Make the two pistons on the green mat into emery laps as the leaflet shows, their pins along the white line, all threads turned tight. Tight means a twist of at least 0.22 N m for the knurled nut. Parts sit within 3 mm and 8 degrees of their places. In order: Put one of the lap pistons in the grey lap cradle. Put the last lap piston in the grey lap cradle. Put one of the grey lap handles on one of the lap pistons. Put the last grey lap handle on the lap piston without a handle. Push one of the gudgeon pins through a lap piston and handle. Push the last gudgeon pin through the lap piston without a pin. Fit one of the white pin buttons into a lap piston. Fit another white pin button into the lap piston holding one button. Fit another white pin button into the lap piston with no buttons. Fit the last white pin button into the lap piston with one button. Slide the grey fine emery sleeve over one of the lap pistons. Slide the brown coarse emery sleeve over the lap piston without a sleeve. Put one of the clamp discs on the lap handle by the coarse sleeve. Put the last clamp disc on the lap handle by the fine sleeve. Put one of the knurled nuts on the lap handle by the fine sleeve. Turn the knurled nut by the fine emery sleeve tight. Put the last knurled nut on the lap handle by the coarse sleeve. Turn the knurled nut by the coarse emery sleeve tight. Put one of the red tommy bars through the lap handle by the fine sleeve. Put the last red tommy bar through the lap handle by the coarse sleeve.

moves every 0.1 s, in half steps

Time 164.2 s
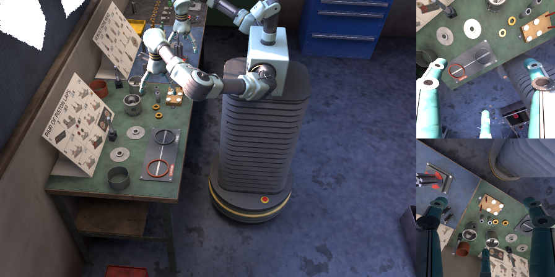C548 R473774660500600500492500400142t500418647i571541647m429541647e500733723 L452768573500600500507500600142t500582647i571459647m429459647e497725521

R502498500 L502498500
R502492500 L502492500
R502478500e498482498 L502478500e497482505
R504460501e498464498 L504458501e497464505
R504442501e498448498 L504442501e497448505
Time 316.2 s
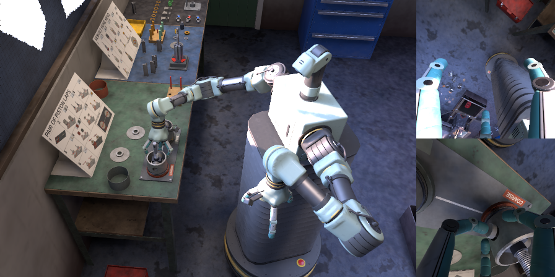C548 R450838532498596471493471405040t500496629i535520637m465520637e505789595 L553753406500600500413500550142t500582647i571459647m429459647e606724370

Ri508505501m493505501
Ri508504501m492504501
Ri508504500m492504500
R502498500i505502501m494503501
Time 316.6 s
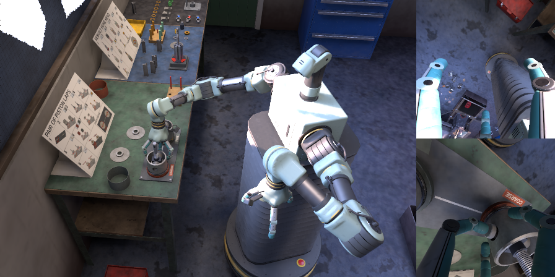C548 R450838532498596471493471405056t500496629i545526639m455526639e505789595 L553753405500600500413500550142t500582647i571459647m429459647e606724370

R501498496i500500502m500500502
R501498494i497498502m503498502
R501496494i497499502m503499502
R501494494i499500502m501500502
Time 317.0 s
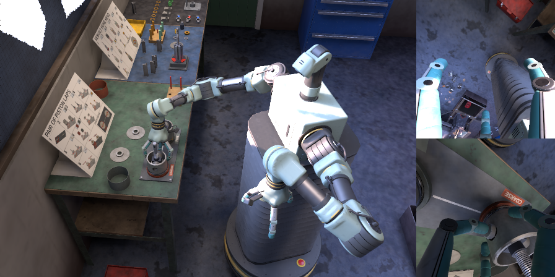C548 R450838531498596471493471405055t500497629i545526641m455526641e504789594 L553753405500600500413500550142t500582647i571459647m429459647e606724370

hold
R503492496i501501501m500500501
R502492498i501501501m501501501
R503492496i501502501m501502501
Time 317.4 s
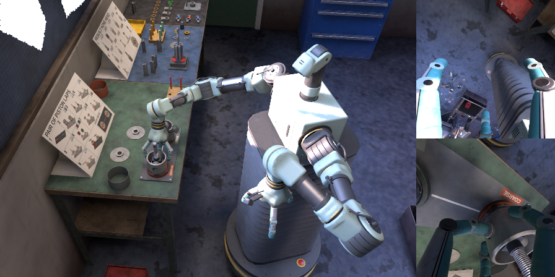C548 R450837531498596471493471405057t500496629i546526642m454525642e504789594 L553753405500600500413500550142t500582647i571459647m429459647e606724370

R501494496i500502501m501503501
R501496494i500502501m501504501
R501496494i500502501m500505501
R502498492i501502501m500505501
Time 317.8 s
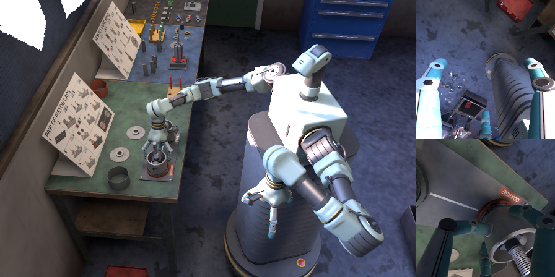C548 R450837530498596471493471405060t500496629i548528644m453528644e504788593 L553753406500600500413500550142t500582647i571459647m429459647e606724370

R502498492i501502501m499505501
Ri502502501m498504501
Ri502502501m497503500
Ri502502501m496502500
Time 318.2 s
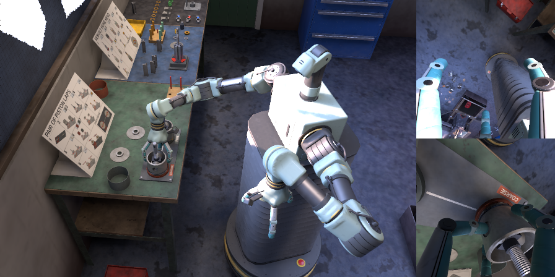C548 R450837529498596471493471405066t500496629i551530645m449531645e503788592 L553753405500600500413500550142t500582647i571459647m429459647e606724370

R503498507i503502500m495500500
R503498515i504501500
R505498526i504501500m497500501
R504498531i502501501m499501501
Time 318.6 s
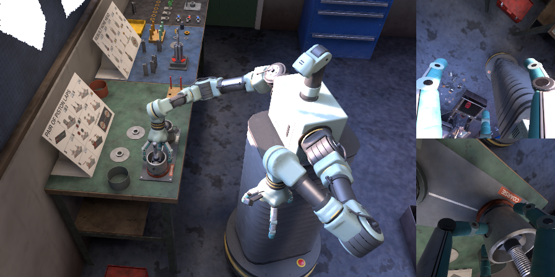C548 R450837530498596471493471405071t500496629i555532645m444532645e504788594 L553753405500600500413500550142t500582647i571459647m429459647e606724370

R504498529i501501501
Ri501501501m499501501
Ri502501501
R501496504m498501501
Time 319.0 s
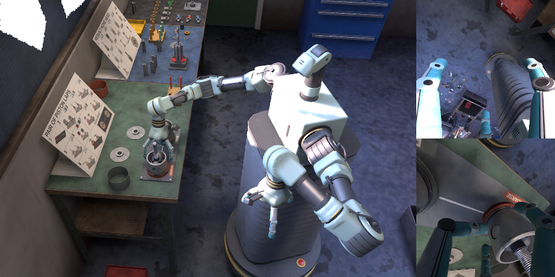C548 R450837534498596471493471405074t500496629i557533646m443533646e505788596 L553753405500600500413500550142t500582647i571459647m429459647e606724370

Ri503501500m498501500
Ri503502500m498501500
Ri503502500m497502500
Ri503502500
Ri503502500m498501500
Ri502501500m498501500
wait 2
R503480505t500487506i496498500m504498500
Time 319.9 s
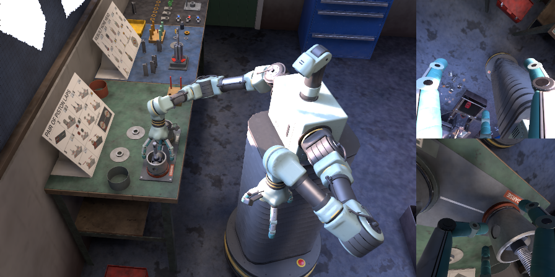C548 R450837534498596471493471405083t500496629i563536647m437536646e505788596 L553753405500600500413500550142t500582647i571459647m429459647e606724370

R504458509t500476504i489494500m511494500e495486505
R514422521m511494500
R530398535i490494500m511494500
R556402565i490494500m511494500
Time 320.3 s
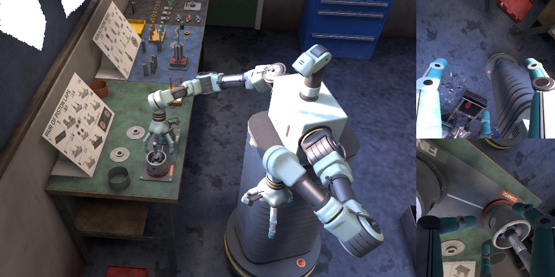C548 R452827536498596471493471405081t500473633i552530647m449530646e504783600 L552753405500600500413500550142t500582647i571459647m429459647e606724370

R581426590i490494500m511494500
R599464613t500495505i490494500m511494499
R607490622t500488508i490494496m510494494
R610510627500500498500i490494493m510494491
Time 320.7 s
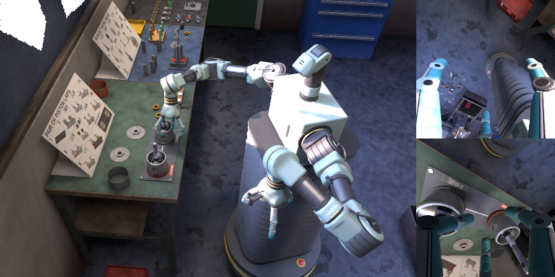C548 R466818552497596471493471405065t500467638i539523646m463522645e514777620 L553753405500600500413500550142t500582647i571459647m429459647e606724370

R606516630503502496500t500493504i489494488m511493488
R597520634505508495500i489494490m510494492
R581518641508512493500i490494494m509495496
R559518649512520492500t500503499i500500501m499500500
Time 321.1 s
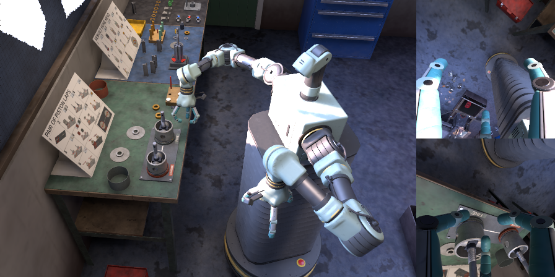C548 R482822575498596473489473404049t500460642i526515634m475514633e533768639 L553753406500600500413500550142t500582647i571459647m429459647e606724370

R535518654516526493500t500510494i496498497m504498497
R508520659518534492500t500505494i496498498m503498499
R485520658522538492500t500511493i497498499
R464518656522540492500t500501499i497498499m502499499
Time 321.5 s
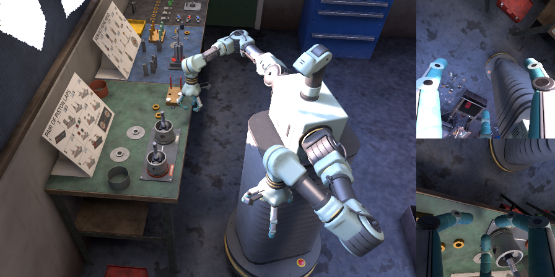C548 R485825601499598483472483406038t500469635i522513632m479512632e545757647 L553753406500600500413500550142t500582647i571459647m429459647e606724370

R450518653524540493500t500503498i493496496m506496496
R444518652522538494500t500500498i499500500m500500501
R440520649519532496500t500505498i501500501m499501502
R444524640515524499500i503502502m497502502
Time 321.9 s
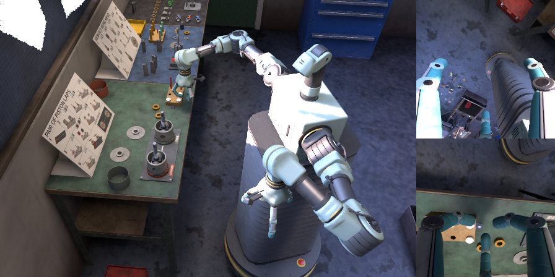C548 R475829626500600494451495413033t500472633i519512632m480511632e543759647 L552753406500600500413500550142t500582647i571459647m429459647e606724370

R450530622512518500500i502501501
R463534590
R478534559506506501500
R490524529
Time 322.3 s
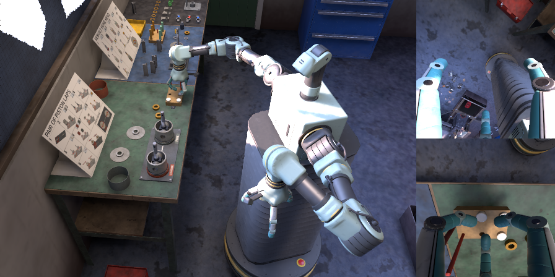C548 R469833643500600499445499417033t500475633i521512632m479512632e538765643 L552753406500600500413500550142t500582647i571459647m429459647e606724370

hold
hold
hold
hold
hold
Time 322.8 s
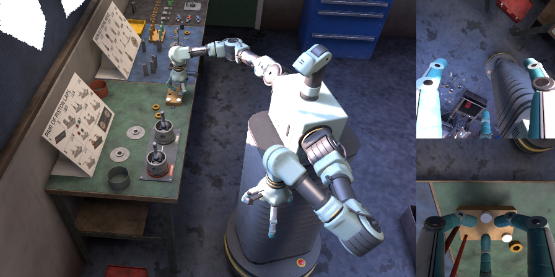C548 R468836645500600500444500417033t500475633i521512632m479512632e538766643 L553753406500600500413500550142t500582647i571459647m429459647e606724370

hold
hold
hold
R503496496
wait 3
